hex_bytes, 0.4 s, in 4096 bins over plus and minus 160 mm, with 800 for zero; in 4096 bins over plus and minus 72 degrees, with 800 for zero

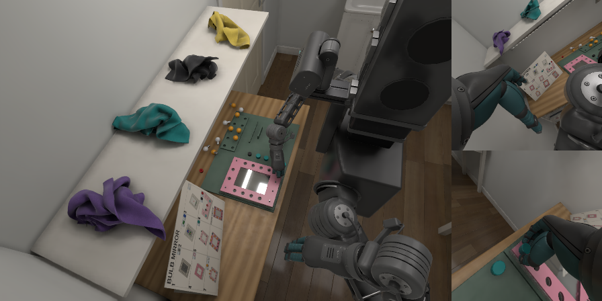R 142 1195 626, -1 100 1, 1 1 -100, 27, tips 15 26 124, 24 68 126, 6 68 125, -10 40 66. L 140 676 120, 0 100 0, 93 0 -36, 96, tips 15 12 123, 21 -106 124, 4 -106 125, -13 -107 122. Base. Camera 1250, -9 84 54, 99 11 0

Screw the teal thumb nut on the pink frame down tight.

7F67FE8007F48032E5B7F800800800800800800800800800800800800800800800800800800000800800800800800800800800800800800800800800800
